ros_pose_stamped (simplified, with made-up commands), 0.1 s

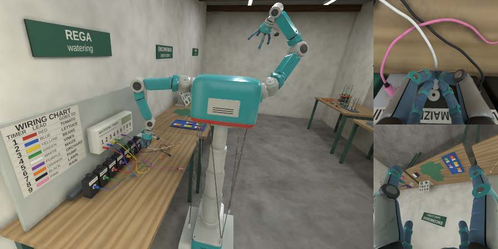R 286 -184 875, 57 28 -77, -26 95 15, 126, tips 0 -73 123, 72 0 123, 0 72 123, -72 0 123. L -38 569 66, 0 23 -97, -70 -70 -17, 7, tips 0 8 121, 7 0 122, 0 -13 124, -14 0 124. Base. Camera -1243 -17 777, 91 19 -36, 23 -97 5
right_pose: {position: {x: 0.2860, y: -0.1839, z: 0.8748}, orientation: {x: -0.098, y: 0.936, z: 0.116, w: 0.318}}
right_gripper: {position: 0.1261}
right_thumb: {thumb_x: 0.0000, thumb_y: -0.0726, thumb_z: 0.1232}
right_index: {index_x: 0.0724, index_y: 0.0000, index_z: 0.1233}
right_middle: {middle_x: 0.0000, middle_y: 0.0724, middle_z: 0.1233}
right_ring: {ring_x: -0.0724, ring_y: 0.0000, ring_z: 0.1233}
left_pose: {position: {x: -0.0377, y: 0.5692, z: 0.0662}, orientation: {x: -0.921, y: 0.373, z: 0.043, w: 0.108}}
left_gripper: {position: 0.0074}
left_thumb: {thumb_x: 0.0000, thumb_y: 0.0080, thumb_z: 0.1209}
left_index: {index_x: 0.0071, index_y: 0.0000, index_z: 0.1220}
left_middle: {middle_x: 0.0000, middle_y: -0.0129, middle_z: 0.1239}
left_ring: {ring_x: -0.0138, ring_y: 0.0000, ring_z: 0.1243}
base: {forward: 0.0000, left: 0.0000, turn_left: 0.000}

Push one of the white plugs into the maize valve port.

right_pose: {position: {x: 0.2863, y: -0.1841, z: 0.8747}, orientation: {x: -0.098, y: 0.936, z: 0.115, w: 0.318}}
left_pose: {position: {x: -0.0376, y: 0.5802, z: 0.0625}, orientation: {x: -0.921, y: 0.372, z: 0.043, w: 0.108}}
left_gripper: {position: 0.0000}
left_thumb: {thumb_x: 0.0000, thumb_y: -0.0044, thumb_z: 0.1132}
left_index: {index_x: -0.0147, index_y: 0.0000, index_z: 0.1068}
left_middle: {middle_x: 0.0000, middle_y: 0.0147, middle_z: 0.1054}
left_ring: {ring_x: 0.0148, ring_y: 0.0000, ring_z: 0.1055}
